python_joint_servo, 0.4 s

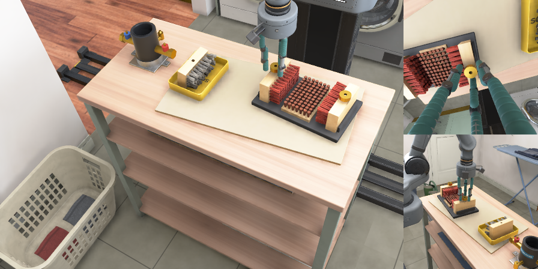R joints -31 45 14 137 -9 35 134, 430 22 114, -1 0 -100, 39 -92 -1, 39. Torso joints 809. Base. Camera 1274 371 961, -49 -38 -78, -50 86 -10
arm.servo_j([-0.535, 0.777, 0.237, 2.397, -0.154, 0.604, 2.341])
arm.gripper.move(0.039)
torso.move(0.809)
base.move(0.000, 0.000, 0.000)

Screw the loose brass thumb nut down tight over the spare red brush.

arm.servo_j([-0.471, 0.677, 0.222, 2.423, -0.164, 0.586, 1.918])
